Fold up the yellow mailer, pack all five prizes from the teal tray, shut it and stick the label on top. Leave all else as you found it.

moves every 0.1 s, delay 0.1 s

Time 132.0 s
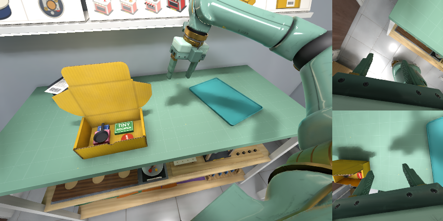C546 R510565362474596504589522540073e588530329 L365577247489598518586500550070e375537166 E468546

B495528473
B494535465
B492541458
B491546453
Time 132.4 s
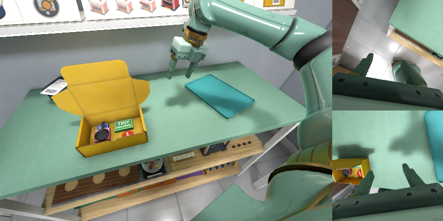C546 R510565362474596504589522540073e589530326 L365577247489598518586500550070e372537167 E468546

B491550451
B491551450
B492549452
B492546454
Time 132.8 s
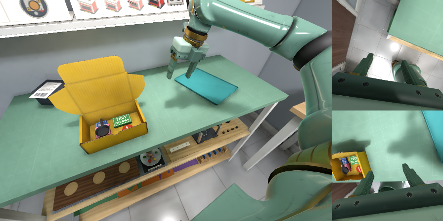C546 R510565362474596504589522540073e589530327 L365577247489598518586500550070e372537167 E468546

B493540460
B494533467
B495525475
B497516484
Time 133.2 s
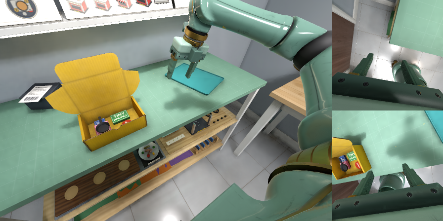C546 R510565362474596504589522540073e589530328 L365577247489598518586500550070e374537167 E468546

hold
hold
hold
hold
